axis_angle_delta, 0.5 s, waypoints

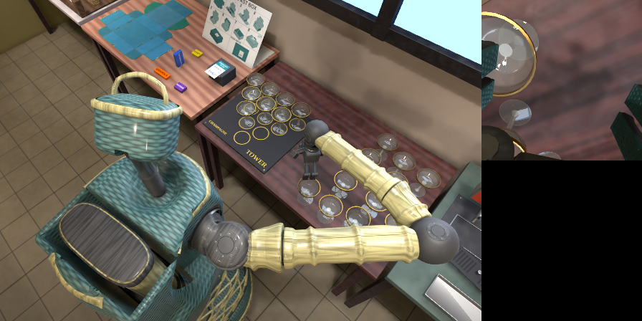R 564 -227 158, 0 1 -100, 79 61 1, 112. Base. Camera -116 -419 1279, 42 33 -85, 57 -82 -3

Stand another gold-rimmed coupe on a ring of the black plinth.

position: -6.5 -4.0 -2.0; rotation: -0.06 0.13 0.99 4.1
base: 0.0 0.0 0.0
